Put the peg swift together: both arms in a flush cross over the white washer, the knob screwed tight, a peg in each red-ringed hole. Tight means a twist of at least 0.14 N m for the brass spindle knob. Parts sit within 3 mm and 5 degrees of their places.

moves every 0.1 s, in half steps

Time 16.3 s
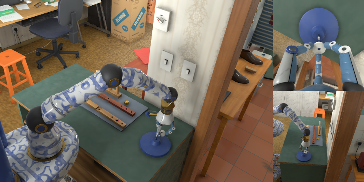C538 R558753487500600499553500585034t500476647i522513646m478513647e492651462

R489500500
R489498500
R489498500
R489500500t500503499i494497498m503497499
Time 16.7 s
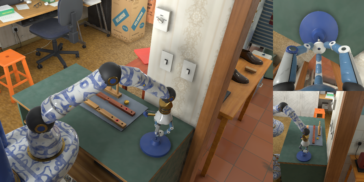C538 R556753487500600500553500585034t500476647i523512647m479513647e490649462

R489500500
R490498501
R490498501
R489502500
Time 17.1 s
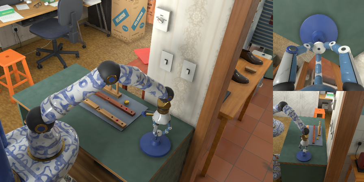C538 R554753487500600500553500585034t500476647i522513647m478513647e489647462

R490504498
R492506500
R496508501
R499508501
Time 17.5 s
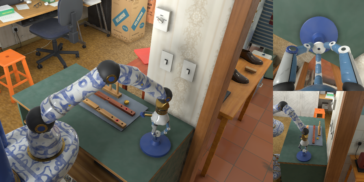C538 R552754487500600499553501585034t500476647i522513647m478513647e489647462

R500510500
R499510499
R500510500
R500510500
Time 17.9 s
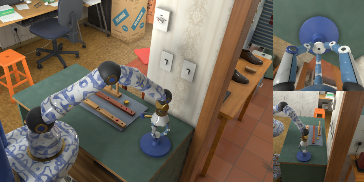C538 R552756487500600500553500585034t500476647i522513647m478513647e489648463

R500510500
R500508500
R499506501
Rm505499498
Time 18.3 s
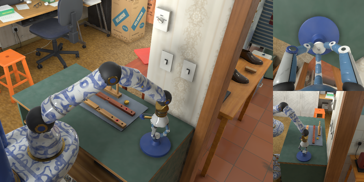C538 R552758487500600500553501585034t500476647i522513647m478513647e490649463

R499500499
R500500497
R501500499
hold
R501500501
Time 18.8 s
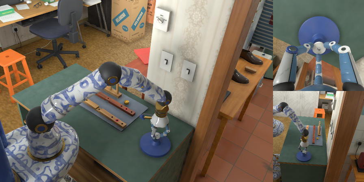C538 R552758487500600500553501585033t500476647i522513647m478513646e490649463

R501502501
R500506500
R499508499
R499510499
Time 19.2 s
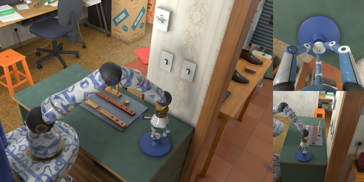C538 R552759487500600500553501585033t500476647i522513647m478513646e490649463

R500510500m504497499
R500510500
R500510500
R499510499
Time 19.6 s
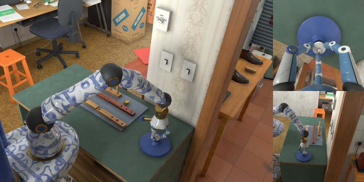C538 R552761487500600500553501585033t500476647i522513647m478513647e491651463

R500510500
R500508500
R500510500
R500510500i494497497
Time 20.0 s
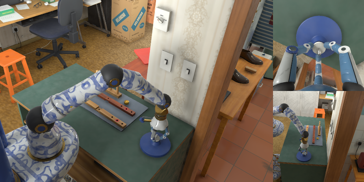C538 R552763487500600500553500585033t500476647i522513647m478513647e492652464

R500508500
hold
Rm505498498
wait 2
Rt500502499i497498499m502499499
Rt500501500i499500500m500500501
Rt500499500i501500500m499500500
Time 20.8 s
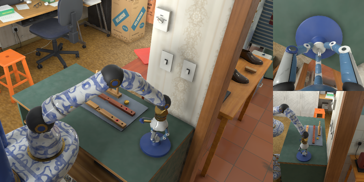C538 R552764487500600500553500585036t500475647i522514647m477513647e492652464

Rt500498500i502501500m499501500
Rt500497500i502501500m498501500
Rt500497500i502501500m497502500
Rt500494500i504502500m496502500
hold
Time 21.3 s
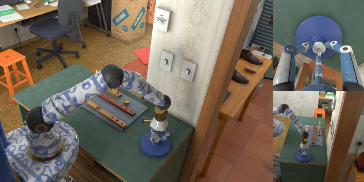C538 R552765487500600500553500585044t500470647i525515647m474515647e492652464

Rt500497500
hold
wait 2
R500486500t500497500i503501500m498502500
R500472500
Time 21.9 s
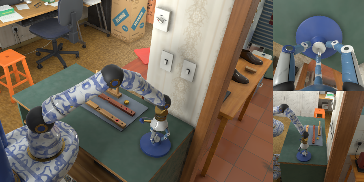C538 R552764487500600500553501585048t500468647i528516647m472516647e492652464

R497446500
R493428504501500499500
R468428522506502492500
R442444541510504485500
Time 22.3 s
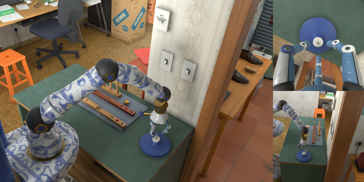C538 R551752488501600501554499584052t500466647i530517647m470517647e486643462

R422464555513504479500
R415480562516504476500
R414494563518504478500
R411500563517504481500
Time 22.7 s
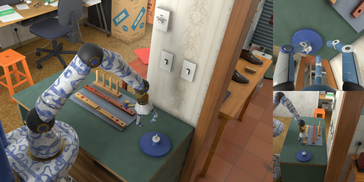C538 R536746500517598511554481582053t500465647i530517647m470517647e470629464

R412506564512504489500
R415508564509502497500
R415510564508502503500
R415510564507502507500
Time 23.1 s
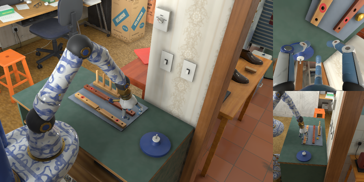C538 R516747515524595520555470578053t500465647i530517647m470517647e460625470

R414512566501502510500
R418514567494502514500
R418516567487504518500
R421520565481504521500
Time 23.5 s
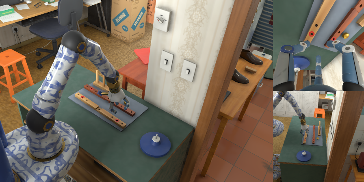C538 R498750529516597516559478578053t500465647i530517647m470517647e453627480

R426524559478504521500
R434526555481502518500
R444530545487502515500
R457532536491502511500
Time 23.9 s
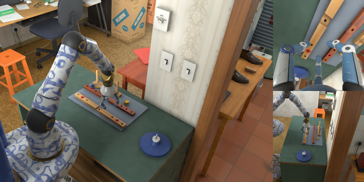C538 R483756540504600502562496578053t500465647i530517647m470517647e451634492

R470532523496502507500
R481530515498500504500
R490524507
R497516503
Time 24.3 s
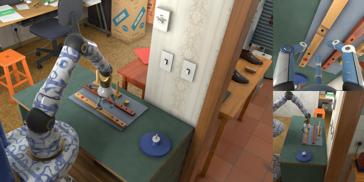C538 R479762544500600500563500578053t500465647i530517647m470517647e451639497

hold
hold
hold
R500500500
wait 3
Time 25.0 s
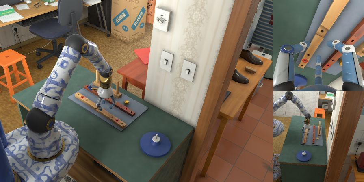C538 R478763544500600500563500578053t500465647i530517647m470517647e452639497

R500508500
R500516500
R499528501
R497538500
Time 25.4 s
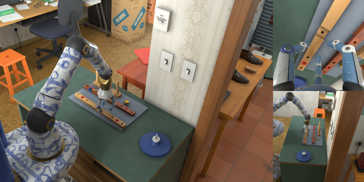C538 R478766544500600500563500578053t500465647i530517647m470517647e452641499

R497540500
R500530500
R500520500
R500512500
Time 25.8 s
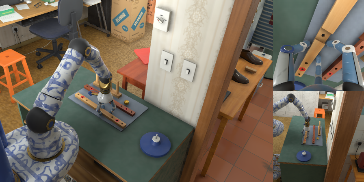C538 R478774544500600500563500578053t500465647i530517647m470517647e454645502

R500506500
R500502500500498500500
hold
hold
Rt500506500i495497500m506497500
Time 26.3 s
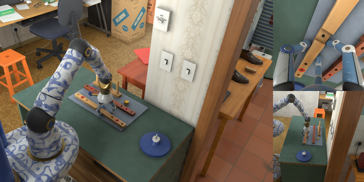C538 R478774544500600500562500578053t500465647i530517647m470517647e454646502

Rt500512500i490495500m511494500
Rt500513500i490494500m511493500
Rt500502499i498499499m502498499
Rt500509495i491493495m511493494
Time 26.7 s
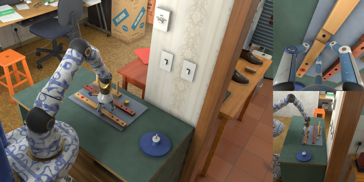C538 R478774544500600500562500578039t500472648i523514647m477514648e454646502

Rt500517491i481487489m520486487
Rt500522489i477485486m524484485
Rt500522489i483486489m516485489
Rt500527488i489485493m510484493
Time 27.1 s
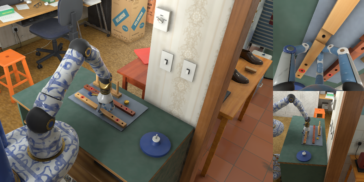C538 R478774544500600500562500578023t500472646i510512641m491512641e454646502

Rt500525489i495484495m506483495
Ri496483495m505482494
hold
Ri497482494m503482494
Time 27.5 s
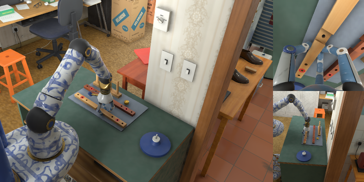C538 R478774544500600500562500578022t500472646i509512642m491512642e454646502

R500494500500500503500
R500484500500500506500t500526488i498482494m502481494
R503468497500500511500i499482495m501481495
R506448497500500517500
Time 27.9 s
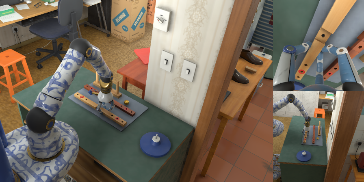C538 R478772544497600500562502578022t500471646i510511642m491511642e456645500

R523434489500496517500i500481495m499481495
R549432473500488511500
R570440458500482506500t500527487i501481494m498480495
R583452451501476501500
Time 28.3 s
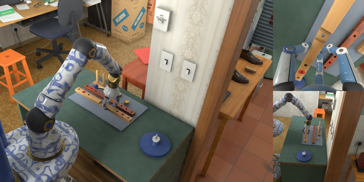C538 R487758539488599499556508582022t500471647i511510643m491511642e462639491

R587464450500474500500
R590470447500472500500i501481495m497481496
R590474447500472500500
R590478447500472500500
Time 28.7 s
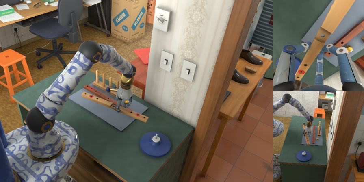C538 R505751528488599497539507592023t500470647i511510643m491510642e469638483

R592480446500472500500
R593482447500474500500
R593482447500474500500
R589486448500472500500
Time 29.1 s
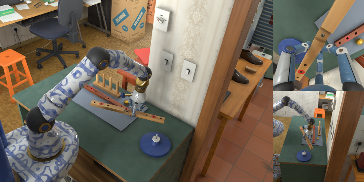C538 R524747517489599495520508598023t500470647i511510643m491510642e478642477

R590488447501472499500
R590490447501474499500
R586494448499476499500
R579500452499476499500t500529486
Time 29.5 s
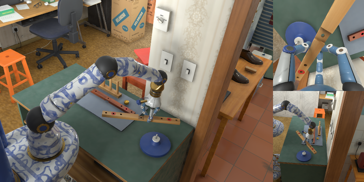C538 R541745507490599493503507600023t500470647i511510643m491510642e487649471

R570506461501478499500
R559512466501482499500
R544520474499488499500
R530524482499494499500
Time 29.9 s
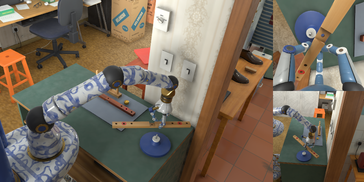C538 R556748498491599491487508599023t500470647i511510643m491510642e493658469

R517524489m496482497
R507518496
R503510500
hold
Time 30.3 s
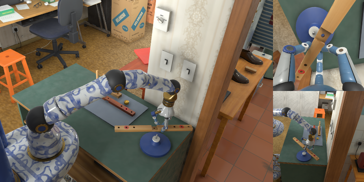C538 R558752497492599491487508599023t500470647i511510643m491510643e495661469

hold
hold
hold
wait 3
R504498493501498499500
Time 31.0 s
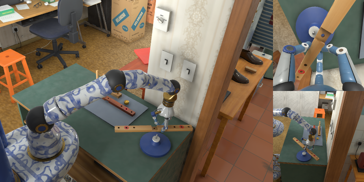C538 R558752497492599491487508599023t500470647i511510643m491510643e495661469

R509500486503500497500
R512500478504500496500
R513500476504500496500
R512502480503500494500
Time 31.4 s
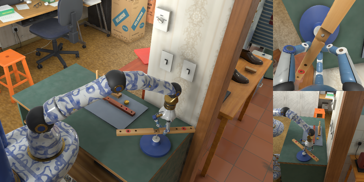C538 R561753493495600494487505599023t500470647i511510643m491510643e495660465

R507506487503502494500
R504506493
R503506497
R500506500
